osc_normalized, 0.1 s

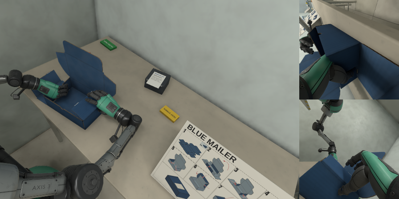R 472 -92 114, 9 87 -48, -19 49 85, 72, tips 15 -12 123, 23 72 129, 3 78 129, -15 72 124, -33 72 112. L 488 132 29, 83 7 -56, 7 97 24, 0, tips 15 -39 124, 21 -53 126, 5 -49 124, -12 -44 120, -27 -49 110. Base. Camera 136 -512 775, 59 25 -76, 52 -84 13

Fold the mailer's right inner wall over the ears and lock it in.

[0.000, 0.000, 0.000, 0.000, 0.000, 0.000, -0.21, 0.000, 0.000, 0.000, 0.000, -0.021, -0.004, -0.001, -0.022, -0.003, 0.005, -0.020, -0.001, 0.011, -0.021, -0.002, 0.000, 0.000, 0.000, 0.000, 0.000, 0.000, 1.00, 0.000, 0.000, 0.000, 0.000, 0.000, 0.000, 0.000, 0.000, 0.000, 0.000, 0.000, 0.000, 0.000, 0.000, 0.000, 0.000, 0.000, 0.000]
